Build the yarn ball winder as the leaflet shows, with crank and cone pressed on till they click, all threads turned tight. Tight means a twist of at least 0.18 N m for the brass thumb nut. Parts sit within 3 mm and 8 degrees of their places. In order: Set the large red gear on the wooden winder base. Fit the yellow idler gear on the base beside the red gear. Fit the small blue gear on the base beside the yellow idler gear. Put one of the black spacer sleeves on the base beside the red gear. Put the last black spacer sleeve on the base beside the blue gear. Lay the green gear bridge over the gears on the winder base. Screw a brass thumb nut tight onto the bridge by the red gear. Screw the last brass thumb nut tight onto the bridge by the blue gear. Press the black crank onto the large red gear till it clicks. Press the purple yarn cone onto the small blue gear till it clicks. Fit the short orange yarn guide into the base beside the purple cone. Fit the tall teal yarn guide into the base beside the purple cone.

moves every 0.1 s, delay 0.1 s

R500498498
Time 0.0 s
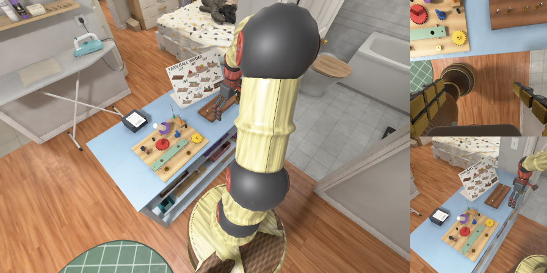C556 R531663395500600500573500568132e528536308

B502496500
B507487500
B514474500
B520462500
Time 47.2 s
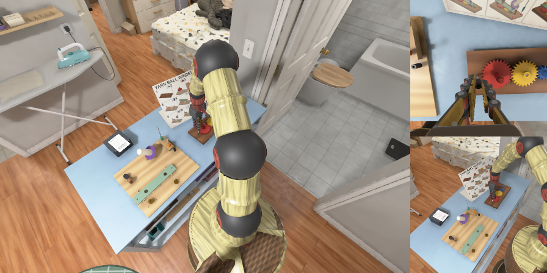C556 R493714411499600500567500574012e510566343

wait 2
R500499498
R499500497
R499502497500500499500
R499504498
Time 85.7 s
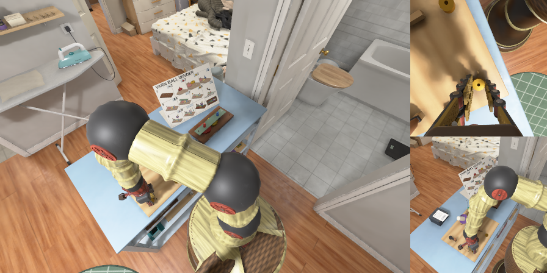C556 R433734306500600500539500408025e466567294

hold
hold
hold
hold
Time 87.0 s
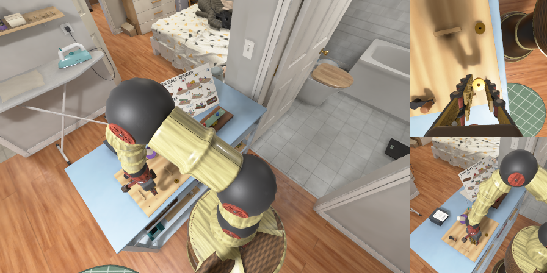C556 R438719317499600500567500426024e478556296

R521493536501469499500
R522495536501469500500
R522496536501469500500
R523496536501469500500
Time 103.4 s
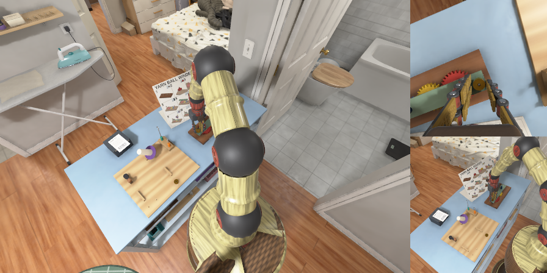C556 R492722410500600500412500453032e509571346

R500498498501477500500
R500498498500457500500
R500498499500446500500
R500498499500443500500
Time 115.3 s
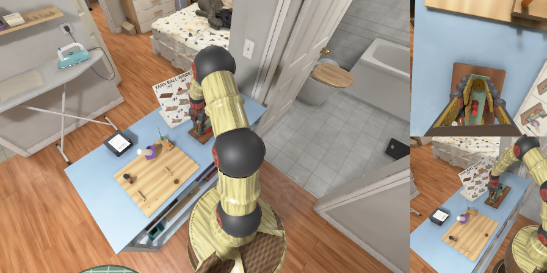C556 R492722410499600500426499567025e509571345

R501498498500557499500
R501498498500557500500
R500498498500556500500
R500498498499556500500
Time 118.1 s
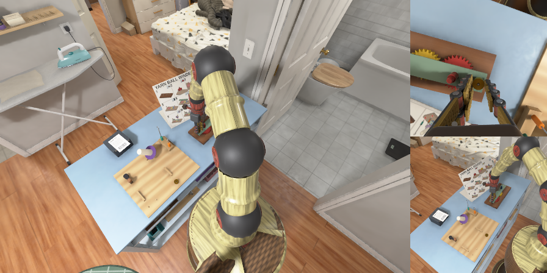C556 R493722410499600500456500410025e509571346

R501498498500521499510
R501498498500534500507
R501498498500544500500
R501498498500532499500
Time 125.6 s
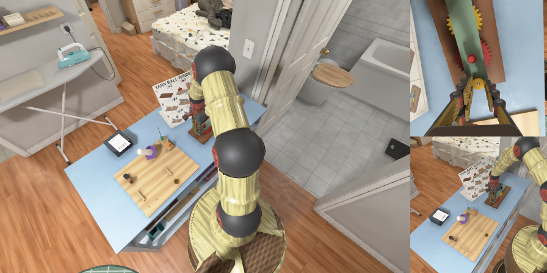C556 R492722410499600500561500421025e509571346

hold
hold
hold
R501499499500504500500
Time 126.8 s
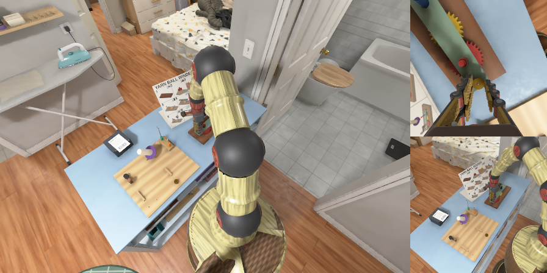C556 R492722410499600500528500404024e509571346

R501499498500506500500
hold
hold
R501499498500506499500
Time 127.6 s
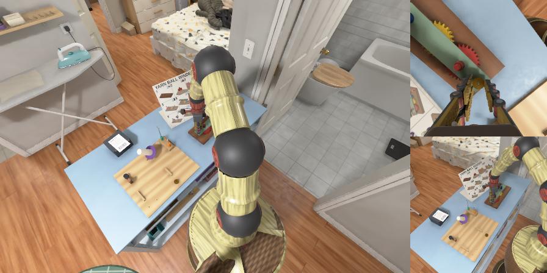C556 R492722410499600500506500400024e509571346

R501499498500504499500
hold
hold
R502498498500506500500
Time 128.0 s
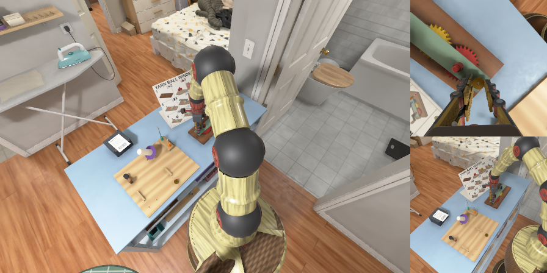C556 R492722410499600500501500400024e509571346

R502498498500511500500
R502499498500509499500
hold
hold
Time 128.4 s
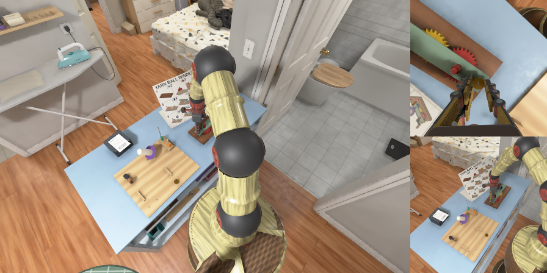C556 R492722410499600500492500400024e510571346

R500498499500500500500
hold
hold
hold
hold
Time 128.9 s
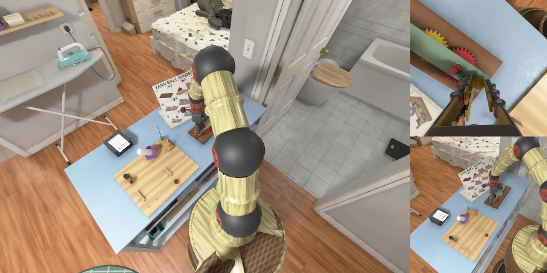C556 R492722410499600500492500400024e509571346

hold
hold
hold
R500498499500500500510
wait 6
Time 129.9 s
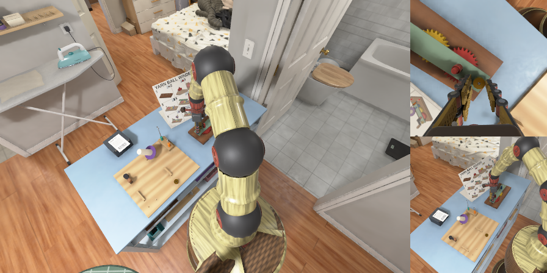C556 R492722410499600500492500400034e509571346

R500491497500501500500
R501479497500501500523
R499468493501496500500
R497466486500488500500
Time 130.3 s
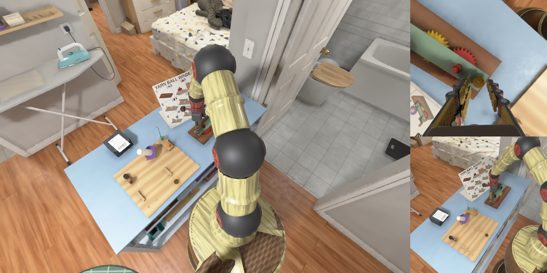C557 R492717410499600500492500400041e510566342

R492473478500480500500
R489485471500474499500
R487496466500471499500
R487502465499470500500
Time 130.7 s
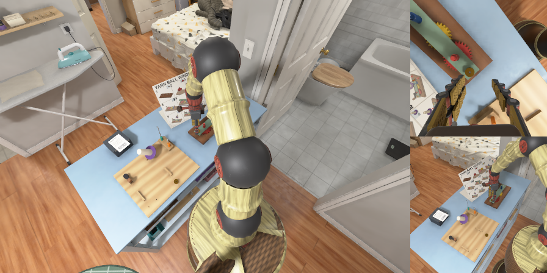C556 R488708400500600501523501403057e508559333

R487505465499470500500
R488507466499470500500
R488509465500470500500
R488509465500470500500
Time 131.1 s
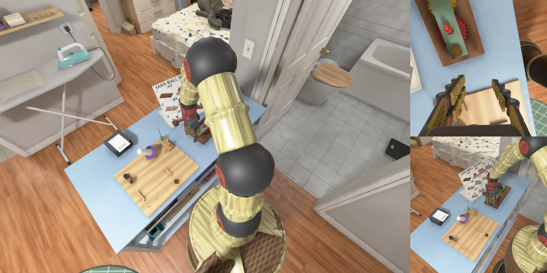C556 R483711386501600500562500422057e505557327

R487509466500470500500
R487509466499470500500
R488509466499470501500
R488509466499470501500
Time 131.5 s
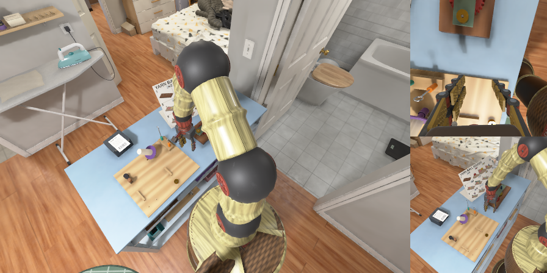C556 R477715372501600501590499457058e501557323

R489509466500470500500
R488509466500470500500
R488510466499470501500
R488509467499470501500
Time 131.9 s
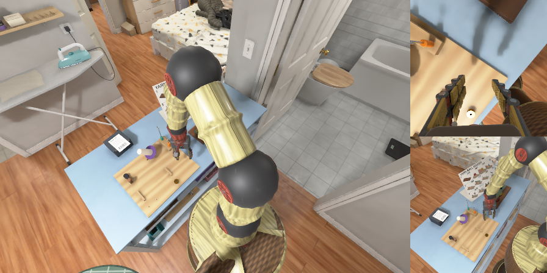C556 R472720358501600501600499500057e496557319

R489509467499470500500
R488509467500470501500
R488509466499471501500
R489509466499471501500
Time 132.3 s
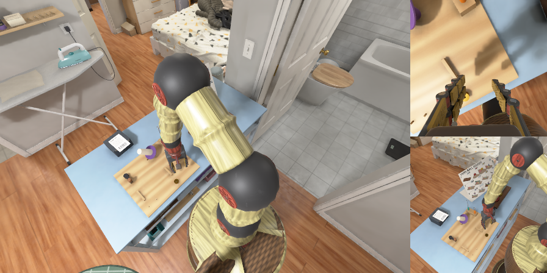C556 R467724346501600501592499538058e492558315

R490508470499473500500
R492507475500477500500
R494504484500485501500
R499501493499494501500
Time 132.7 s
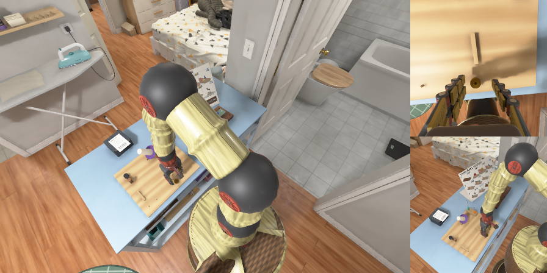C556 R462728333501600501569498573058e486560310

R501499499499499501500
hold
hold
hold
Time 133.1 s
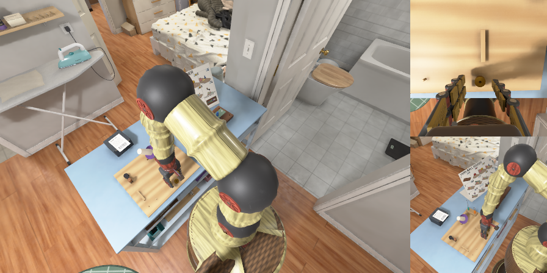C556 R462729332500600501566499575058e485560310

hold
R502499501
hold
hold
hold
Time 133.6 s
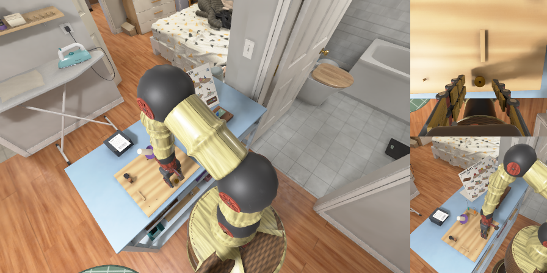C556 R462729332500600500567500574058e486560311

R503505500500500500484
R505512500
R505513500
R502509501
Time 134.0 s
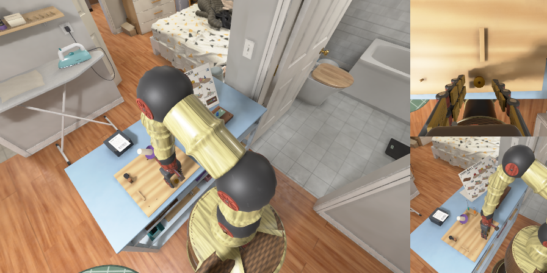C556 R463732332500600500567499574057e484562312

R502504500
hold
hold
R501499500500500500474
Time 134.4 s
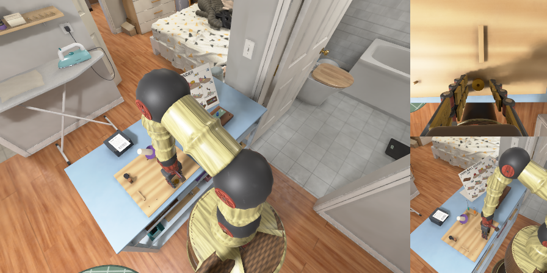C556 R463734332500600500567499574043e483564314

R501499500
hold
hold
hold
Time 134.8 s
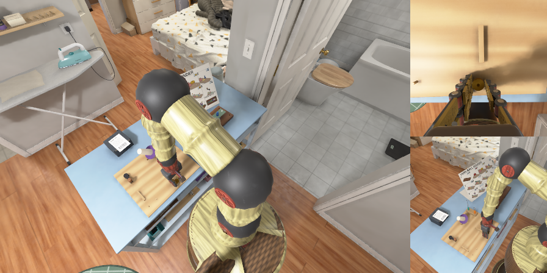C556 R463734332500600500567499575025e483564314

hold
hold
R501498500500500500490
hold
hold
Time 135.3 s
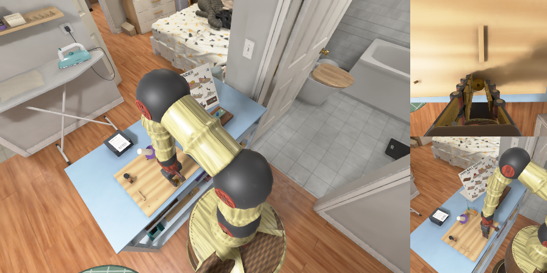C556 R463734332501600500567499575025e483564314

hold
hold
hold
hold
R502491500
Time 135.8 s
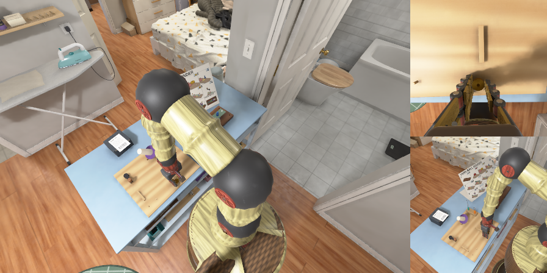C556 R463734332501600500567499575024e483564314

R503483501
R507474510500498501500
R513471522500497501500
R520475534499494500500
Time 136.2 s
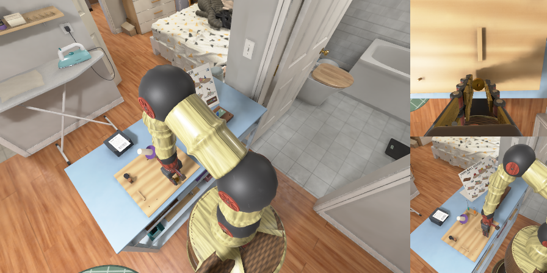C556 R464728334500600501566499575024e488560312

R525483542500492499500
R526488547500491499500
R527490547501491499500
R527492547501490499500
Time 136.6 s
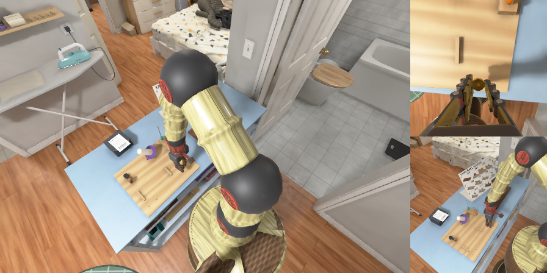C556 R473721350499600499558501582024e497555316

R527493547501490499500
R527492547501491499500
R527492547501491499500
R527493547501490499500
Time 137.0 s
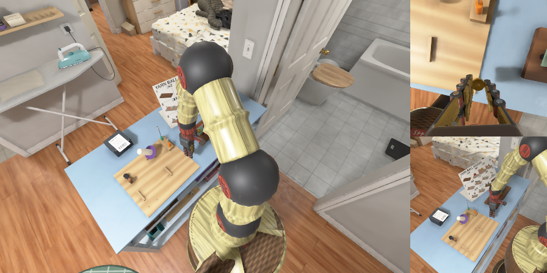C556 R485717372499600500545501589024e506557326

R527493547501490499500
R527493547501490500500
R527492547501491500500
R527492546501491499500
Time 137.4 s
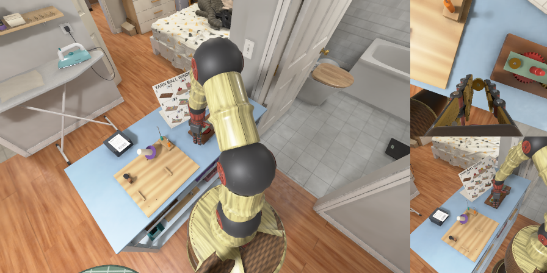C556 R496715392499600499531501595024e513560335

R526492546501491499500
R526492546501490499500
R526492546501490500500
R526492546501491500500
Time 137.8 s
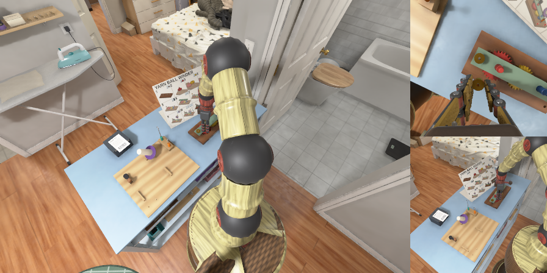C556 R506712409500600499520501598024e517564341

R526492546501491499500
R526492546501490499500
R526493545501490500500
R526494545501491500500
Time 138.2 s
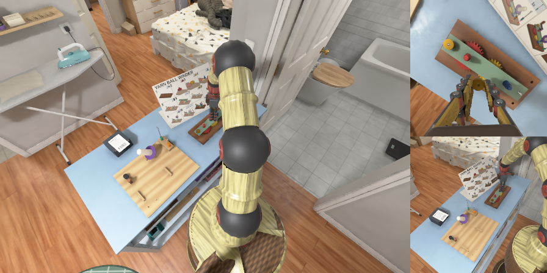C556 R519709431500600499504501600024e524573353

R526497545502491500500
R524503543502491500500
R521510537501492500500
R514515524501495499500
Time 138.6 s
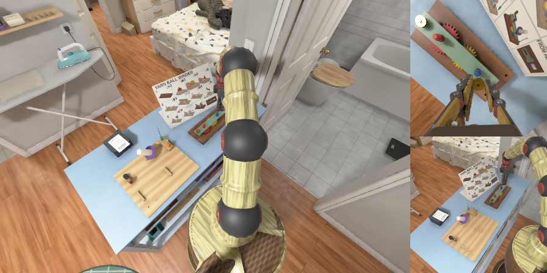C557 R529710450499600499491501600024e529585363

R507517511501497499500
R502510502
hold
hold
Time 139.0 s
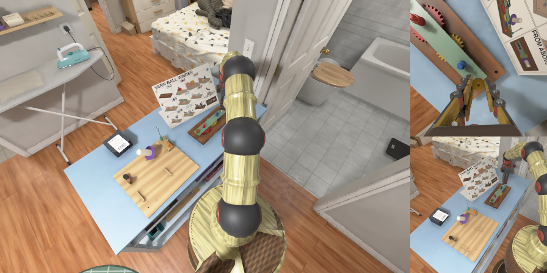C557 R532716454500600499487501599024e530590365

hold
hold
hold
R499498499
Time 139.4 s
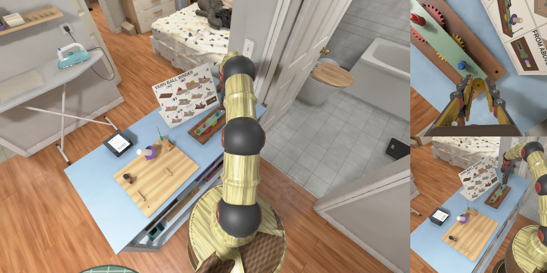C557 R532716455500600500487500599024e530590366

R499498498
hold
hold
hold
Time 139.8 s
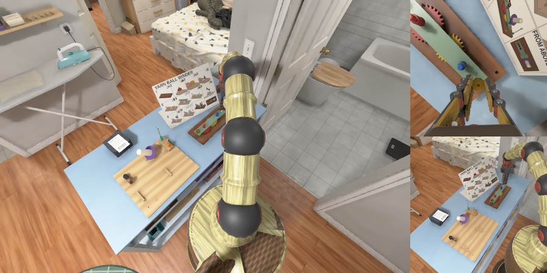C557 R532716455500600500487500599024e530590366

R500499498
R500501496
R500502495
R500502495
R501502497
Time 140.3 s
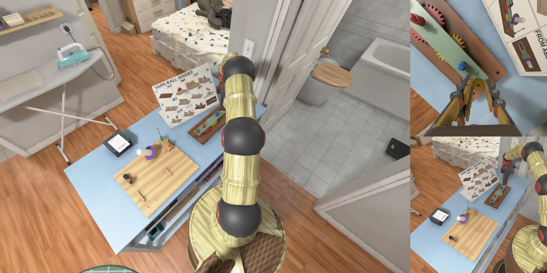C557 R532718454500600500487500599024e530590366

R501503498
R500503498
R499503498
R499503498
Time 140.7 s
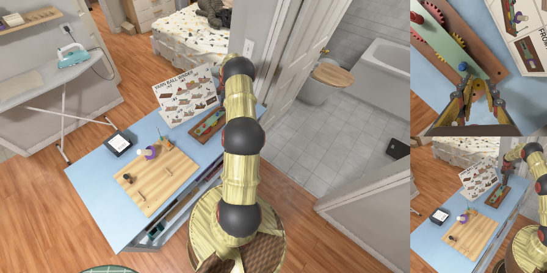C557 R532720454500600500487500599024e530591366

R500503498
R500503498
R500503498
R500503498
